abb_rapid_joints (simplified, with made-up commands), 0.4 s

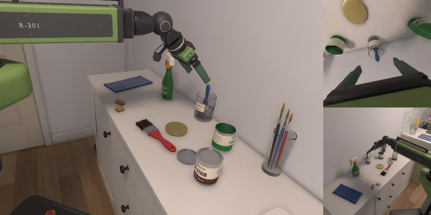R joints 51 14 5 -48 -8, 507 -536 215, 47 -47 -74, 71 71 0, 110. Torso joints 705. Camera -342 -645 515, 84 24 -48, 31 -95 6
MoveAbsJ [51.0,13.8,5.5,-48.3,-8.3], v10, fine, tool0;
g_MoveTo 110.0;
Set_torso [705.0];

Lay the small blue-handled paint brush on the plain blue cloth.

Set_torso [657.1];
